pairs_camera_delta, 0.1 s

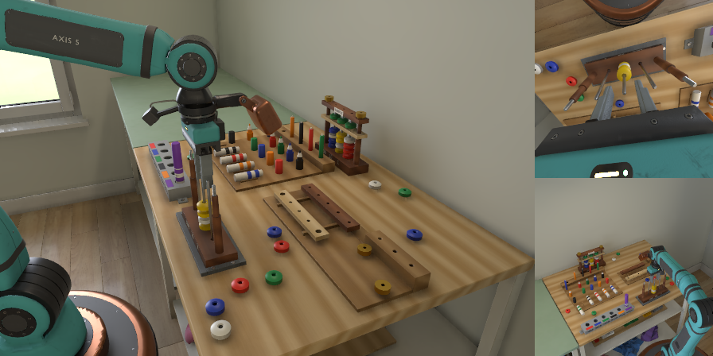R -125 -1 786, 2 89 45, -39 -41 82, 38. Base. Camera 1258, -1 -89 -45

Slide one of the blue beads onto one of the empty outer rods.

position x=+31 y=-25 z=-12 rotation rx=+0.1 ry=-2.9 rz=-0.9 | base forward=+0 left=+0 turn_left=+0.0
